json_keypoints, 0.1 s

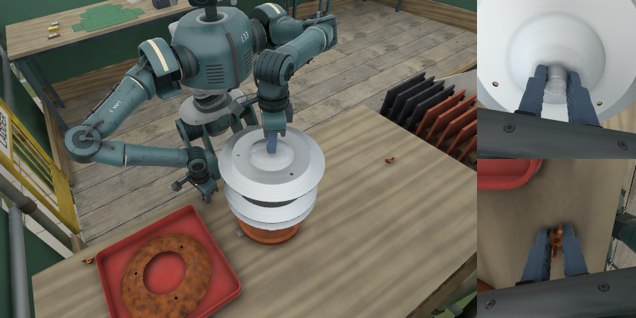R 296 -246 13, 0 0 -100, -98 -20 0, 14. L 475 -99 338, 0 -1 -100, -86 51 -1, 23. Base. Camera 871 -412 829, -60 33 -73, 54 84 -7
{"right": {"points": [296.4, -246.2, 132.9, 313.1, -242.6, 12.9, 279.8, -249.5, 12.9]}, "left": {"points": [474.7, -98.1, 457.9, 456.4, -88.3, 337.7, 493.4, -110.5, 338.0]}, "base": [0.0, 0.0, 0.000]}

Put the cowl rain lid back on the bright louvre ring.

{"right": {"points": [296.1, -246.0, 133.2, 306.0, -244.0, 13.3, 286.5, -248.0, 13.2]}, "left": {"points": [475.6, -97.6, 456.2, 467.5, -94.1, 336.1, 484.6, -104.3, 336.3]}}
